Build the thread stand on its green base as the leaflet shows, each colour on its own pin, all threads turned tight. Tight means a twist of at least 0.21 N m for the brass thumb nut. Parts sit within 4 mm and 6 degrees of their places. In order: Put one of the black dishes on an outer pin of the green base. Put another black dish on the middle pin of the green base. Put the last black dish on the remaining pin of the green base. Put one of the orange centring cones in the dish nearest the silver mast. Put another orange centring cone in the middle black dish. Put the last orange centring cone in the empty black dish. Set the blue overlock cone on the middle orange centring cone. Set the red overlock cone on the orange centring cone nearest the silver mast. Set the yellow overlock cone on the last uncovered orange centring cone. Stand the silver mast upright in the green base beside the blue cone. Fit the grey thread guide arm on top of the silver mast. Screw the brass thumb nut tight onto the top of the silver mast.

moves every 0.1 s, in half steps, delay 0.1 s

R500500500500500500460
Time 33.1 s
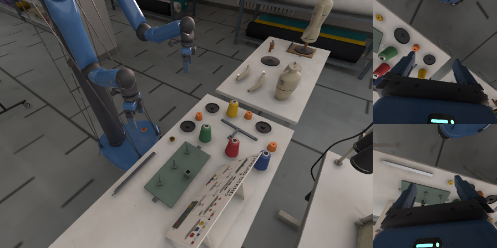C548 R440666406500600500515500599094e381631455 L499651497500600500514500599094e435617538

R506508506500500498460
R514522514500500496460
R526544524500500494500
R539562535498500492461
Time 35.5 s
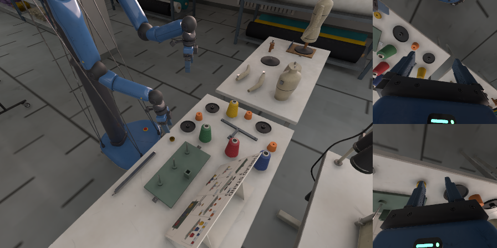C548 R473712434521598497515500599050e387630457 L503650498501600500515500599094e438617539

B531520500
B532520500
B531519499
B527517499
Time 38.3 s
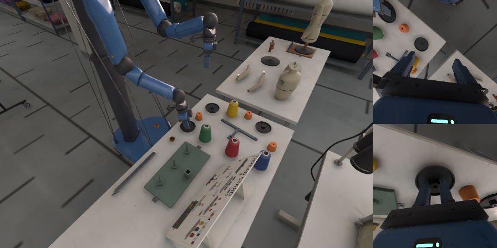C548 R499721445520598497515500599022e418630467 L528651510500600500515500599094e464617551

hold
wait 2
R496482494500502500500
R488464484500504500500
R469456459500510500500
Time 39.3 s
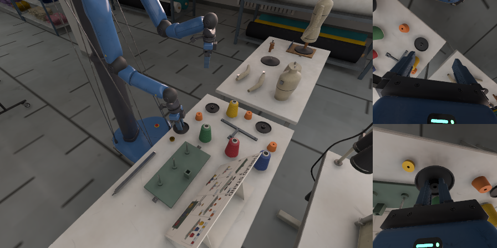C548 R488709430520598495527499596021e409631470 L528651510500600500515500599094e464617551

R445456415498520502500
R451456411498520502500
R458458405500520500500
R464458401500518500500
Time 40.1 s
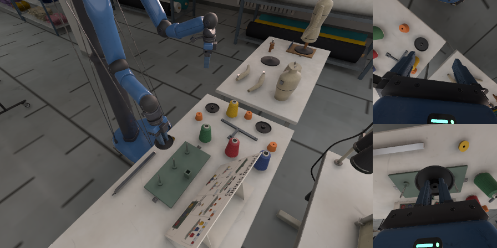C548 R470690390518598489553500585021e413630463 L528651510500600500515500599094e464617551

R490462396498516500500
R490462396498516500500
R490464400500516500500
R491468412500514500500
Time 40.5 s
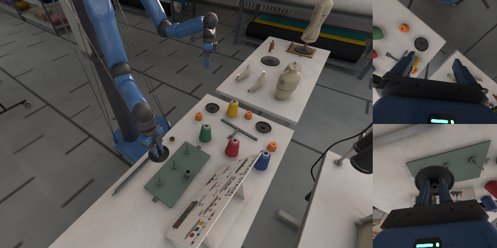C548 R467682367517598487563500578021e420627448 L528651510500600500515500599094e464617551

R493472428500512502500
R495480448498508502500
R497486468498506500500
R498492486
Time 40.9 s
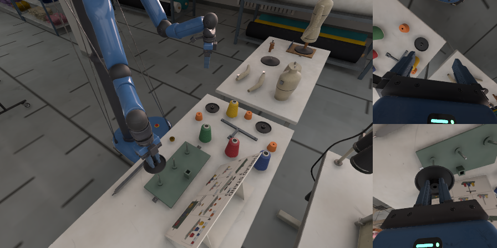C548 R466677353515598486569500573021e424622434 L528651509500600500515500599094e464617551

R498496496
hold
hold
L500500500
R502508500e500508498 L500510500e500510500
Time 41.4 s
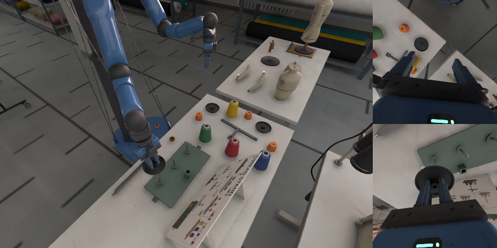C548 R466677352515598485570500572021e424621433 L528651510500600500515500599094e464617551

R502524500e500524498 L500524500e500526500
R500540500e500538500 L500540500e500538500
R500550500e500542500 L500550500e498544502
R500548500e500542500 L500548500e498544502
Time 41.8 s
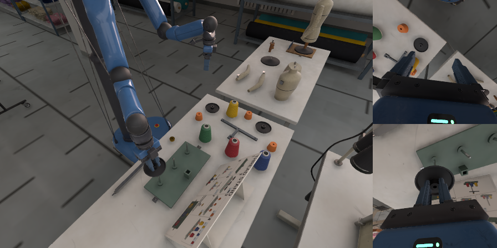C548 R466682352515598485570500572021e424626433 L528656510500600500515500599094e464622551

R500542500e500542500 L500542500e500542500
R498538500e500542500 L500540500e500542500
R498532502e500542500 L498534502e500540500
R500518502e500532500 L498518502e502530498
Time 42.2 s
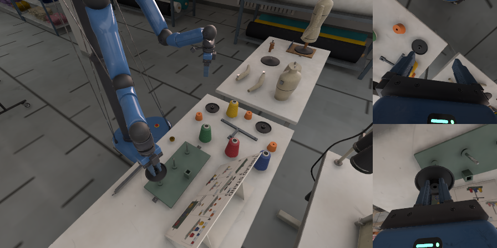C548 R466692351515598485570500572021e424635433 L528666509500600500515500599094e464631551

hold
hold
L500500500
hold
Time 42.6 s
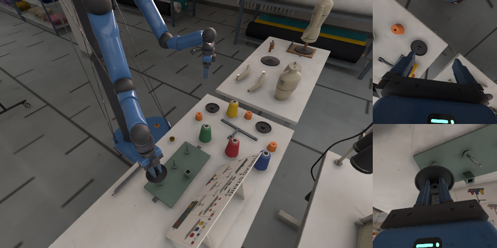C548 R466694352515598485570500572021e424639433 L528669510500600500515500599094e464635551

hold
R502504500
R508510502498500498500
R508516502
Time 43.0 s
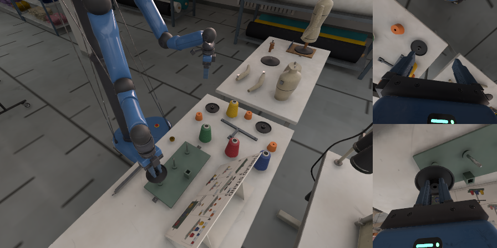C548 R466695352515598485570500572021e424639433 L528669510500600500515500599094e464635551

R504520502
R500524500500500498500
R498528500
R498538500
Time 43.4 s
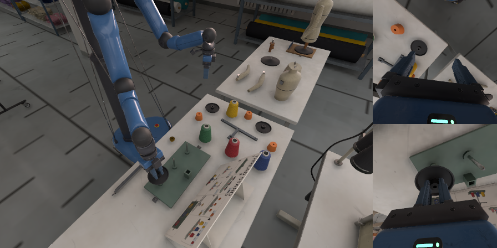C548 R467700352516597485570500572021e425639433 L528669510500600500515500599094e464635551

R500548500
R500550500
R500548500
R500540502
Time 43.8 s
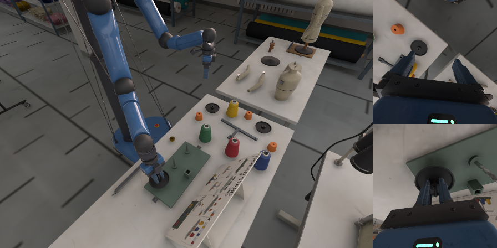C548 R467710352516597485570499572021e425639432 L528669510500600500515500599094e464635551

R500528502
R500514500
R500504500
hold
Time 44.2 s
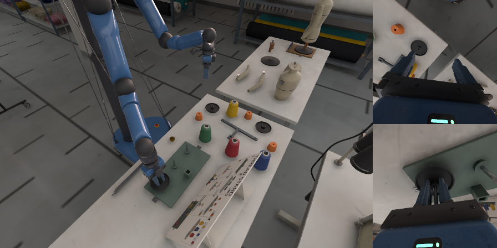C548 R467715352516597485570500572021e426638431 L528669510500600500515500599094e464635551

hold
R500502500500500500519
hold
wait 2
R500502500
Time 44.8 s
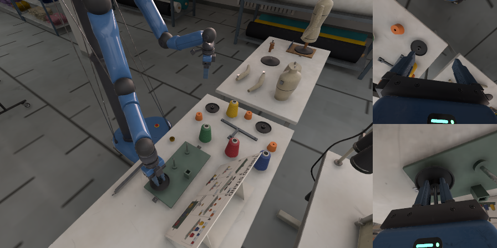C548 R467716352516597484570500572033e426638431 L528669510500600500515500599094e464635551

hold
R498494500 L498500504
R498476502 L496500522500500494500
R498452502 L491500542498500490500
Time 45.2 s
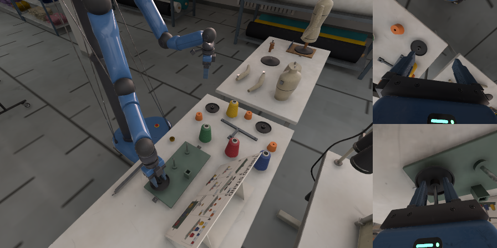C548 R467715352516597485570500572040e425638431 L528669510501600500515500599094e464635551

R500426502 L485502568498500484500
R502410506500500500510 L481504586496500478500
R512408522500498500500 L478504594496500476500
R523422544500494500500 L478502594498500478500
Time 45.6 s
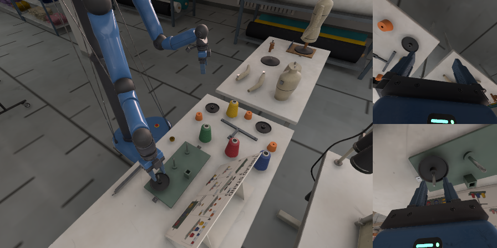C548 R468698353517597484569500572040e424640434 L525669526514599497515501599094e453642560

R537456569502492500500 L483500582498500480500
R547490587502490502500 L487502566498500484500
R552508595500488502500 L491502546500500488500
R552512597500488500500 L493500530500500492500
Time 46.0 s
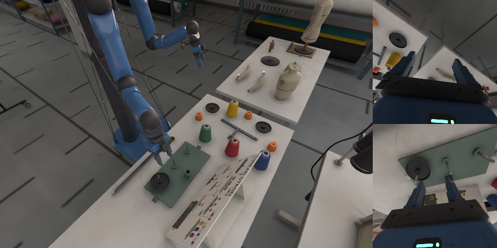C548 R476690369517597485565500576050e424643443 L521670543528596496515500599094e438647571

R550512595502490500500 L496500514
R548512595502490500500
R550512595502488500500
R550512595502488500500
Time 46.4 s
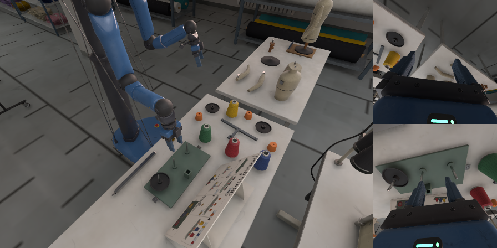C548 R487693390518598487558500581050e423646454 L520670545531595496515500599094e435648573

R550510595500488498500
R550510595500488498500
R550510595502488500500
R550510595502490500500
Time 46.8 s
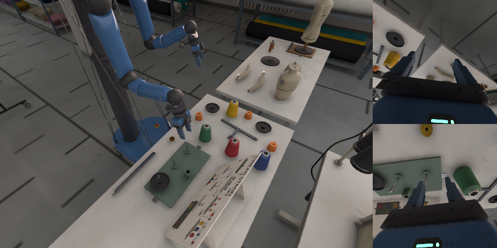C548 R499695410519598489551500586050e421647461 L520670545530595496515500599094e435648573

R550512593502490500500
R550512593500488500500
R550510593500488500500
R550510595502488500500
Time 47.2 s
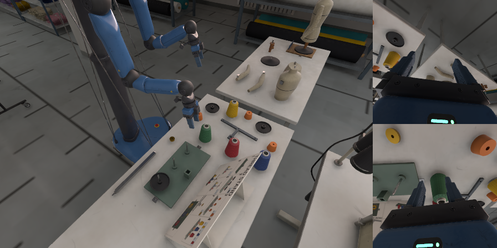C548 R510698431519598490543501590050e423647464 L520670545530595496515500599094e435648573

R550510595502488500500
R550510595502490498500
R548510595502490498500
R548510595500488500500
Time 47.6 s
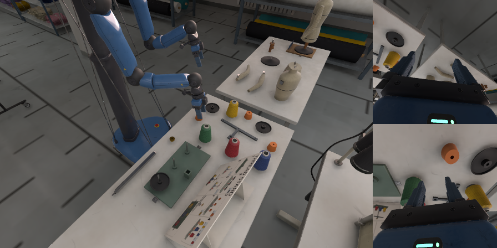C548 R521701452520598492536500593050e429646467 L520670545530595496515500599094e435648573

R550510595500488500500
R550510593502490500500
R550512593502490500500
R547514587502488500500
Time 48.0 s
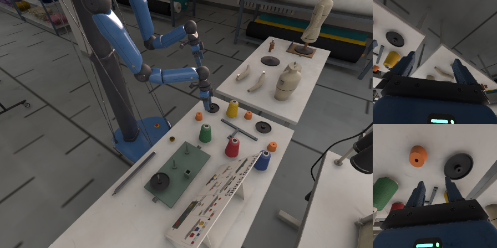C548 R532703473520598494528500596050e439643471 L520670545530595496515500599094e435648573

R537526571500490500500
R525536550500494500500
R515534530
R508526514
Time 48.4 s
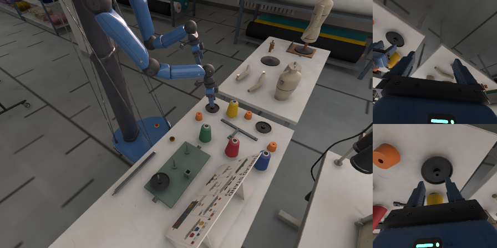C548 R540709487520598495522500598050e450638477 L521670545530595496515500599094e435648573

R502514504
hold
hold
hold
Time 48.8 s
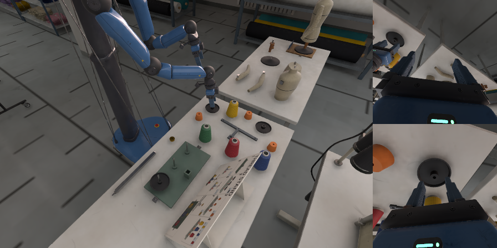C548 R541712488520598495522500598050e452637478 L520670545530595496515500599094e435648573

R500512500
R500524500
R500528500
R500526500
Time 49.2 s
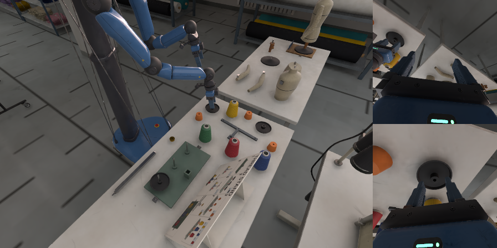C548 R540716488520598495522500598050e453637478 L520670545530595496515500599094e435648573

R500522500
R500518502500500500460
R498512502
R498506500
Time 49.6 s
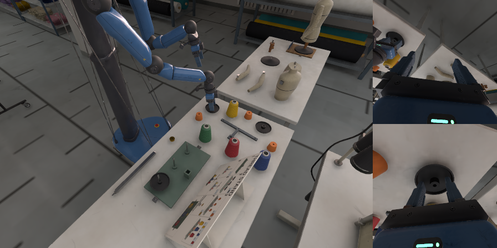C548 R540720488520598495522500598050e455635478 L520670545530595496515500599094e435648573

hold
hold
hold
hold
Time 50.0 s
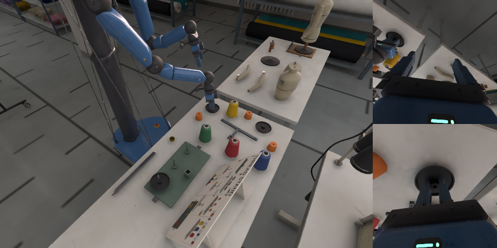C548 R540721488520598495522500598022e455635478 L520670545530595496515500599094e435648573

hold
R500478500
R496454496
R486434484
R473424468500502500500
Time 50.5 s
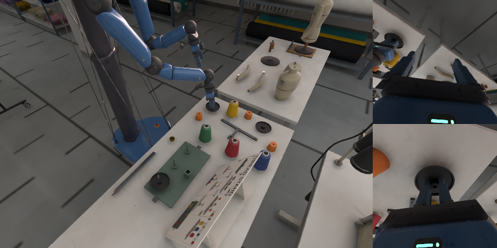C548 R540716488520598495522500598022e452637478 L521670545530595496515500599094e435648573

R455436445500506500500
R441456427500508500500
R433470419500508500500
R431478415500508500500
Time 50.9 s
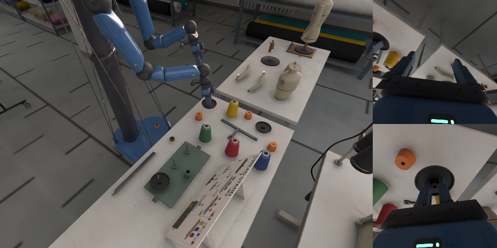C548 R531703477521598495525499597021e439643473 L520670545530595496515500599094e435648573

R431484413500508502500
R431484415498508502500
R435482413498508500500
R437482411500508500500
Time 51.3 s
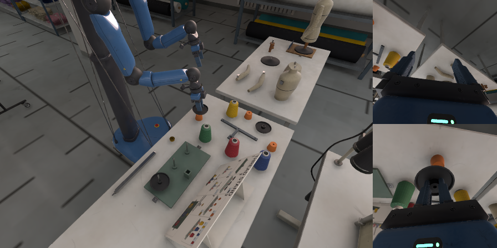C548 R516698458520598494531499595021e425647469 L520670545530595496515500599094e435648573

R442482409500508502500
R446482405498508502500
R452482401498508500500
R456482401500510500500
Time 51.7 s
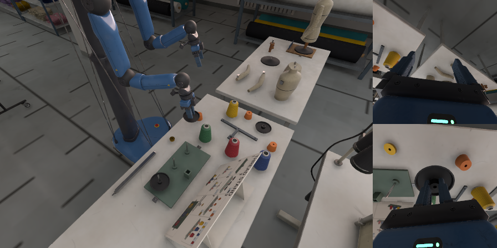C548 R503694439520598493536499593021e417648467 L520670545530595496515500599094e435648573

R462482399500510500500
R466482395498508502500
R470482395498508502500
R476480394498508500500
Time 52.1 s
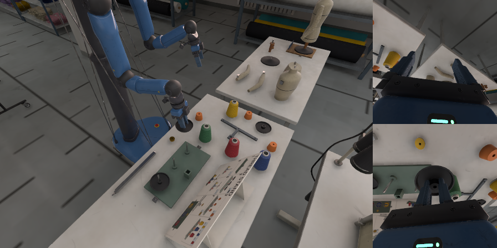C548 R494690417519598492542499591021e417648464 L520670545530595496515500599094e435648573

R478480392500508500500
R478482394500508500500
R478492396498510500500
R478504402498508502500
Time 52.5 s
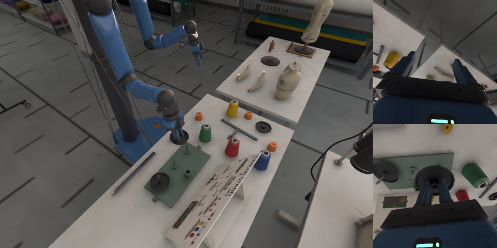C548 R489686394519598491547499588021e423646455 L520670545530595496515500599094e435648573

R481524420498506502500
R485540444498506500500
R489540468
R492528484 L500500502
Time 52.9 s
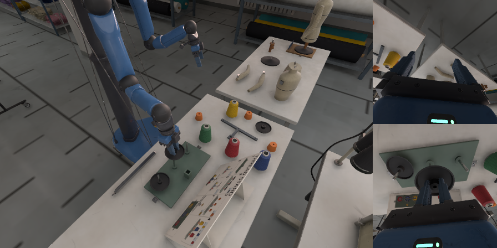C548 R485691376518598490552500585021e426643446 L520670545530595496515500599094e435648573

R496514496500500500500
hold
hold
hold
R500500500
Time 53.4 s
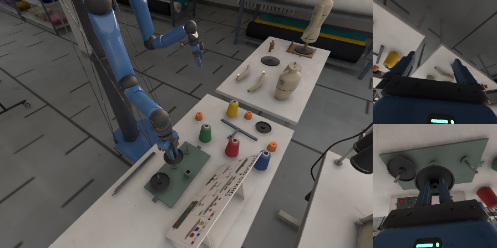C548 R484695374518598489553500585021e426643445 L521670545530595496515500599094e435648573

R500504500
R498514500
R498520500
R500520502
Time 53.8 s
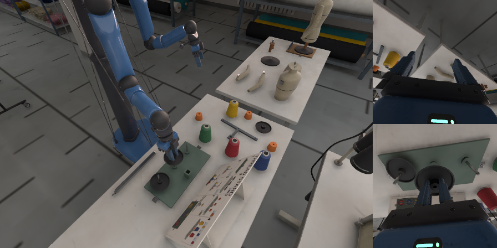C548 R483697374518598489553500585021e426643445 L521670545530595496515500599094e435648573

R500522500
R500534498
R502542498
R502546500
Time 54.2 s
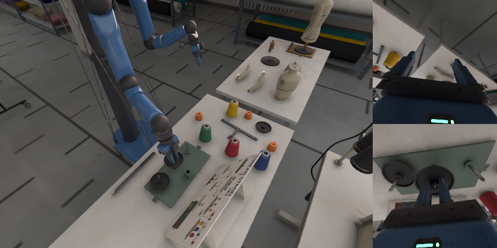C548 R483703374518598489553500585021e426643445 L520670545530595496515500599094e435648573

R502544498
R502544498
R502536498
R502526498
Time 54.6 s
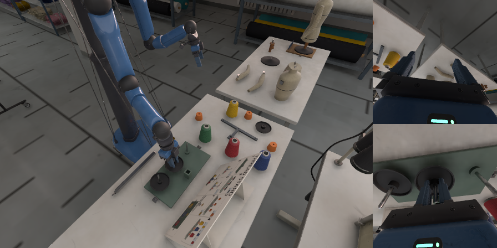C548 R483713374518598489553500585021e427643444 L520670545530595496515500599094e435648573

R502516498
hold
hold
hold
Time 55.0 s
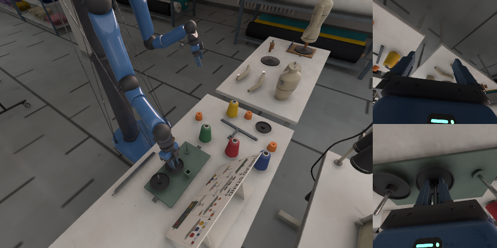C548 R483716374518598489553500585022e427642444 L520670546530595496515500599094e435648573

R502502498
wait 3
R502502498500500500519
hold
hold
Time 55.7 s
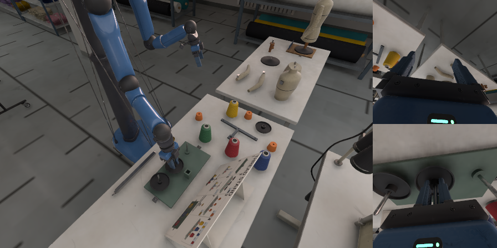C548 R483716374518598489553500585021e427643444 L520670545530595496515500599094e435648573

hold
hold
hold
R498498502
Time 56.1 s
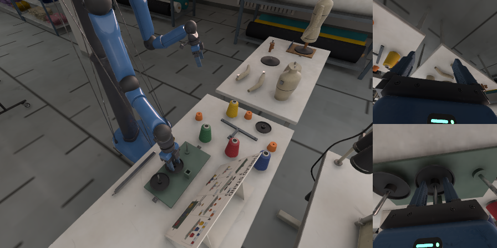C548 R484716374518598489552500585040e427642443 L521670545530595496515500599094e435648573

R498484502
R500466500
R502444500
R500428502
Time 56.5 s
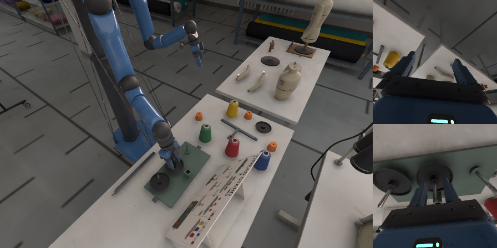C548 R484711374518598489553500585040e427643444 L521670545530595496515500599094e435648573

R500426502
R498436500
R500452500
R500466500
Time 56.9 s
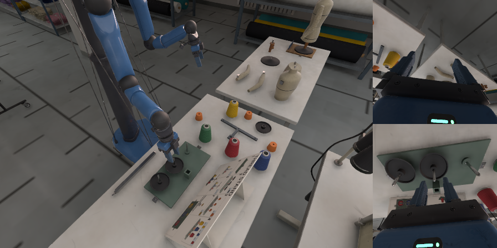C548 R484696374518598489553500585040e426643445 L521670545530595496515500599094e435648573

R500482500
hold
hold
hold
B502499497
